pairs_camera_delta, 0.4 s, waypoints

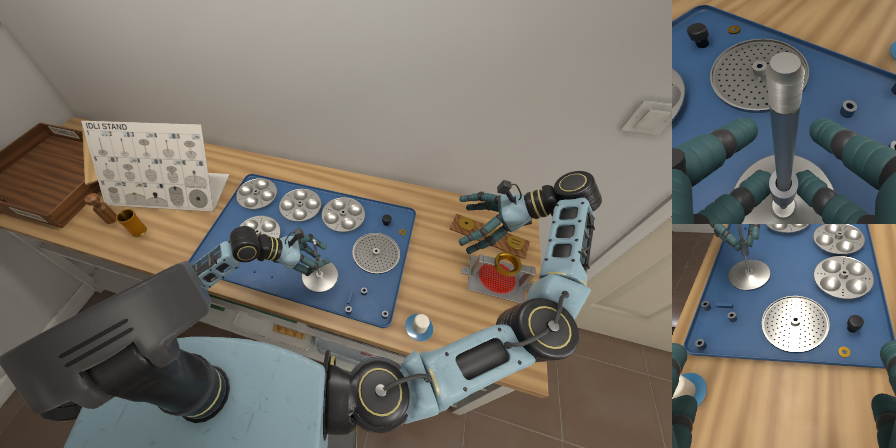R 320 -3 782, -72 26 64, 23 -78 58, 112, tips 19 -66 131, 19 66 131, -19 66 131, -19 -66 131. L -44 93 907, 80 20 56, 21 78 -59, 30, tips 19 23 131, 19 -24 131, -19 -14 130, -19 14 130. Base. Camera 892, -4 -60 -80

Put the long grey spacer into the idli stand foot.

R: position x=+0 y=+0 z=+0 rotation rx=+0.0 ry=-0.3 rz=-0.7 index index_x=+0 index_y=+0 index_z=+0 middle middle_x=+0 middle_y=+0 middle_z=+0 | L: position x=+1 y=+32 z=+41 rotation rx=-0.3 ry=+0.0 rz=-0.2 grip=-1 thumb thumb_x=+0 thumb_y=+0 thumb_z=+0 index index_x=+0 index_y=+0 index_z=+0 middle middle_x=+0 middle_y=+17 middle_z=-8 ring ring_x=+0 ring_y=-17 ring_z=-7 | base forward=+0 left=+0 turn_left=+0.0
